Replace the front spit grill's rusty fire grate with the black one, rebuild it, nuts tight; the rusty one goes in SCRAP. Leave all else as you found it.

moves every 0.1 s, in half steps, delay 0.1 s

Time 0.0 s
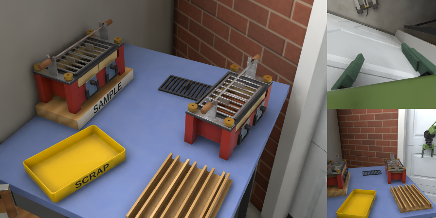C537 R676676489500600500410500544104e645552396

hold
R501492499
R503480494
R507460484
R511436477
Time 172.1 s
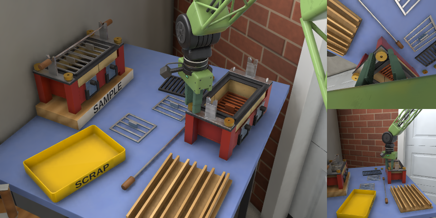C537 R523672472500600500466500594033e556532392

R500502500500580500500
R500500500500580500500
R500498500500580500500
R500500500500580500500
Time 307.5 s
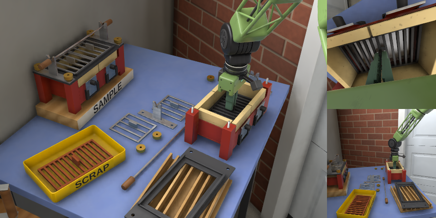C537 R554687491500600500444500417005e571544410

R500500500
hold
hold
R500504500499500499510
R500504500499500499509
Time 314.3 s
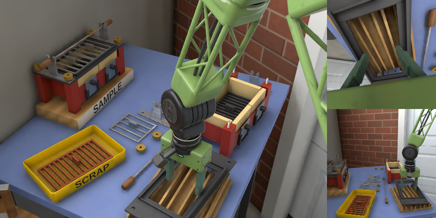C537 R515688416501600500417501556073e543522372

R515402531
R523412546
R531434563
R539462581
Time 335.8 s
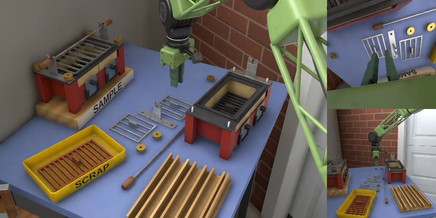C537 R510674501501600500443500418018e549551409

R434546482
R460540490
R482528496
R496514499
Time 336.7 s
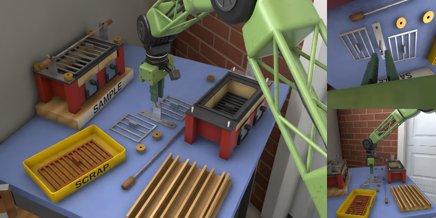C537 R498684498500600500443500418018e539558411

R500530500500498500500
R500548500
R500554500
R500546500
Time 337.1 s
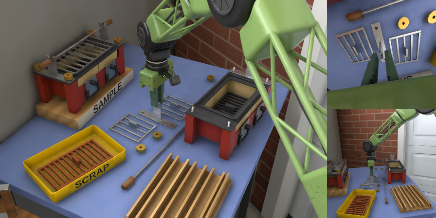C537 R498690498500600500444500417018e538561412

R500532500501500501500
R500514500
hold
hold
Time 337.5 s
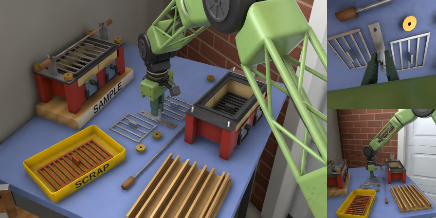C537 R498697498500600500444500417018e537564415

R500498500500500500482
hold
hold
hold
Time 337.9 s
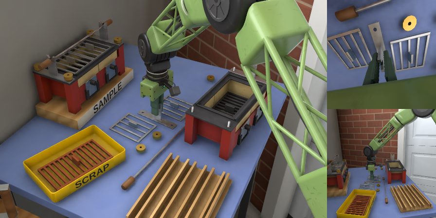C537 R498697498500600500444500417013e537564415

hold
hold
hold
hold
R500488500
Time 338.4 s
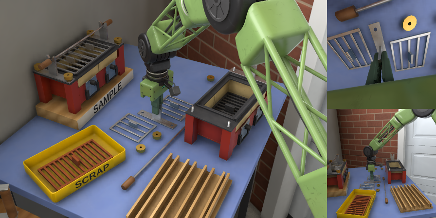C537 R498697498500600500444500417005e537564415

R501474499
R505450494
R511430491
R517414485
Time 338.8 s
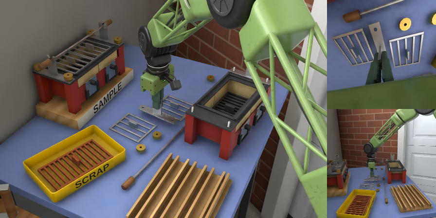C537 R498690497500600500444500417005e539561413

R521406481
R525406477
R529410475
R539426465
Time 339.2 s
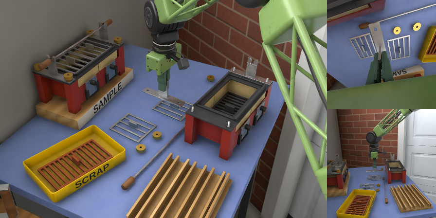C537 R503669493500600500444500417005e544548404

R551448455
R561472445
R569490439
R573498434
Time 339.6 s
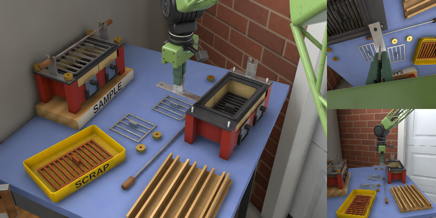C537 R513660484500600500444500417005e552535394

R573498434
R566500439
R558502447
R540506464
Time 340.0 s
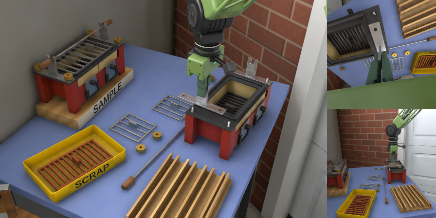C537 R529660470500600501444500417005e561525385

R523506478
R511504491
hold
R501498499
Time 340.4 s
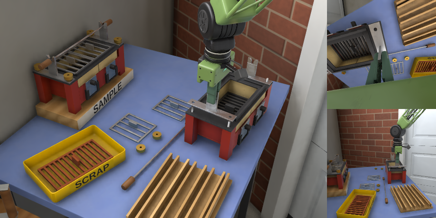C537 R535661464500600500444500417005e565522382

hold
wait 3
R499504501500502500500
R496512502
R497516500
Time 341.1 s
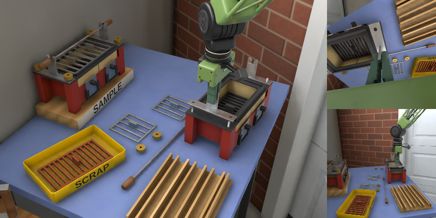C537 R535662464500600500443500418005e564522382

R500516500
R501516501
R500518500
R500516500
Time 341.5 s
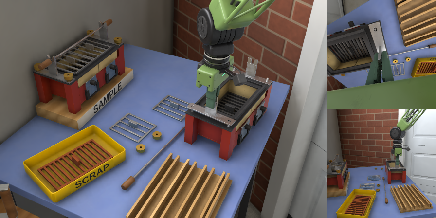C537 R535665464500600500443500418005e564524385

R500512500
R500506500
hold
hold
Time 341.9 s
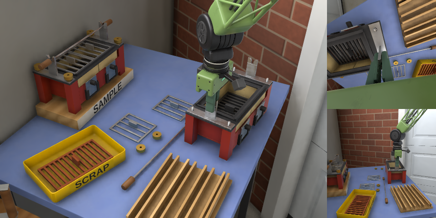C537 R535669464500600500443500418005e563525386

R500500500500500500510
R500500500500500500509
hold
hold
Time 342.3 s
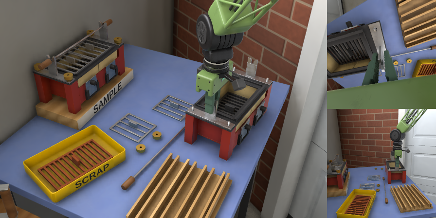C537 R535669464500600500443500418015e563525386

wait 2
R500488500
R500474500
R500454500
R500442500499502499503
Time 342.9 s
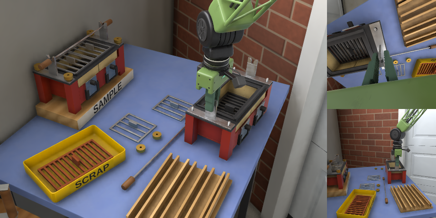C537 R535667464500600500443500418015e564524384

R502428504500514500500
R503422514500526500505
R512434539500536500500
R520458572500544500503
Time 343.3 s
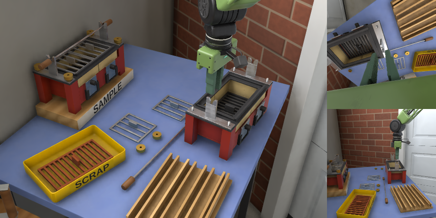C537 R535650465500600500435500424021e566518378

R527486591500544500500
R528508595500542500500
R528520598500540500500
R530522597500538500505
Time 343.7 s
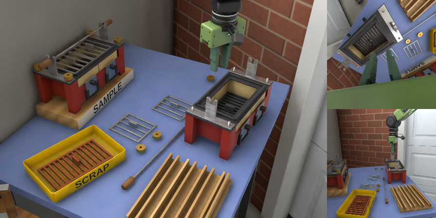C537 R541646483500600500414500449024e569525388

R530522597500538500500
R528524595501540499503
R530524597503540500500
R528522595503538500500
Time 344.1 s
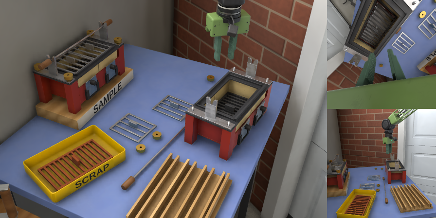C537 R546650502500600499404500473032e571538404

R530522597500538500500
R527524597500538500505
R527526597501538499500
R527530591503540500500
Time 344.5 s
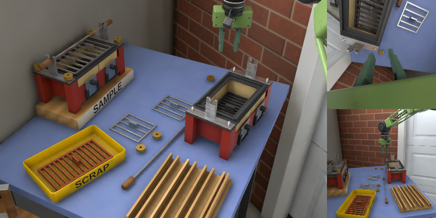C537 R553655526500600499400500506038e574555419

R522554573503540500500
R516578550500540500500
R508592532500540500500
R508598521503538500500
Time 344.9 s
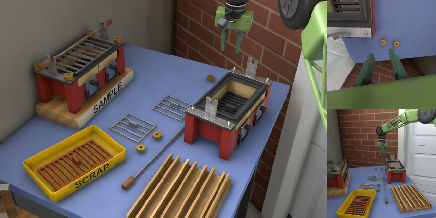C537 R558666542500600499407501537038e576574433

R505592513503534500500
R503582508500532500500
R502560504500524500500
R500536500501514499500
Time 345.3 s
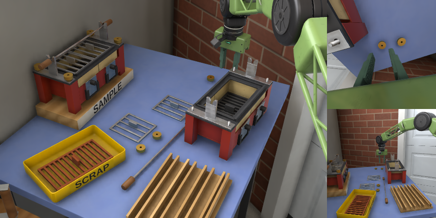C537 R559685546500600499419500558038e576585439

R500516497
hold
hold
hold
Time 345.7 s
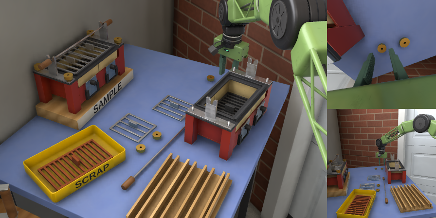C537 R559692546501600500424501565038e575586440

hold
R500510500
R499524501
R499540501
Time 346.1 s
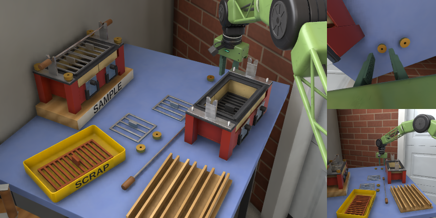C537 R559693546501600500424501565038e575587440

R500546500500500503500
R501538501
R501526501500500500500
R499512499
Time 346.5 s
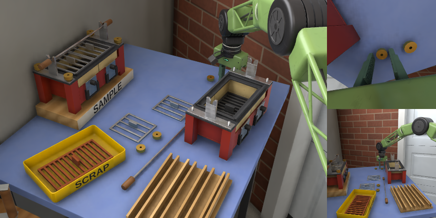C537 R559702546500600500424500565038e575591442

hold
R500498500
R499500501500500500462
hold
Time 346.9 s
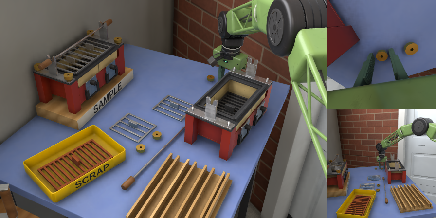C537 R559703546500600500424500565037e575592442

R500500500
hold
hold
hold
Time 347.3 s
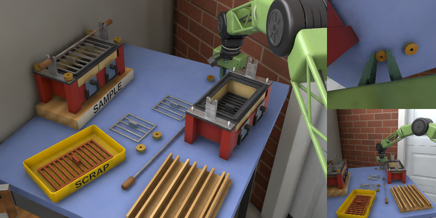C537 R559703546500600500424500565025e575592442

hold
hold
R500486500
R501468499
R503442497500490500500
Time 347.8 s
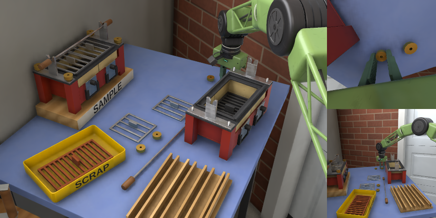C537 R559701546500600500424500565024e575591442

R507422493500476500500
R511408486500454500500
R515408478500436500500
R516418474500428500500
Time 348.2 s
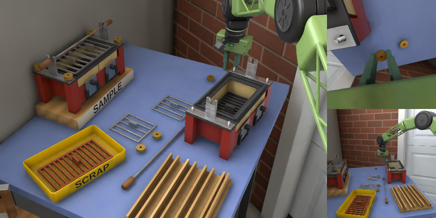C537 R561686544500600500413500549024e577582437

R518426473500424500500
R516432474499424499500
R518438475499424499500
R518442475500424500500
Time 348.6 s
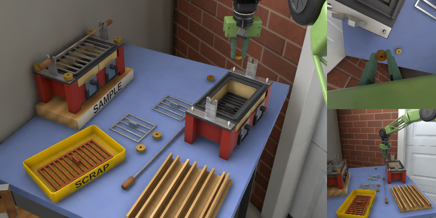C537 R564669539500600500400500495024e579568430

R519448474499426501500
R518458475499426501500
R518470475500424500500
R518474475500424500500
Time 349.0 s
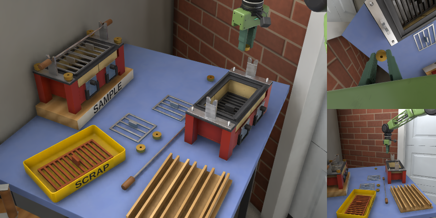C537 R569657532499600500424499435024e582559424

R518482475499426499500
R518488475499426499500
R516488474500424500500
R516494474500424500500
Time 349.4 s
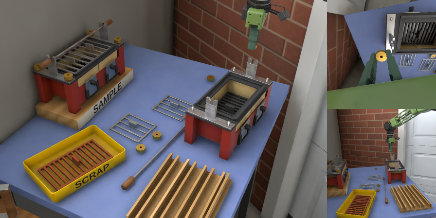C537 R572653528500600499465500406024e584552419

R516496474500424500500
R518498475500424500500
R518498475500426500500
R518498475500426500500
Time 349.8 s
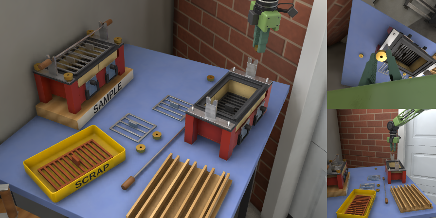C537 R577653521500600500529500404024e586547415

R519498474500424500500
R519502474500424500500
R516502474500424500500
R516500474500424500500
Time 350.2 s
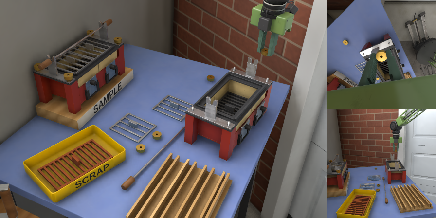C537 R581653516500600500577500436024e589542411

R516506477500428500500
R514530483499442501500
R510552487500460500500
R504550493500480500500
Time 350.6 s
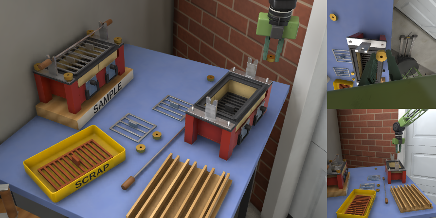C537 R584655511500600500597500476024e591540409

R500532497500494500500
R500518500
hold
hold
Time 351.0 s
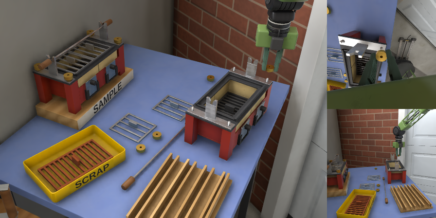C537 R584664510500600500599500485024e591542411

hold
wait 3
R500514500
R500526500
R500532500
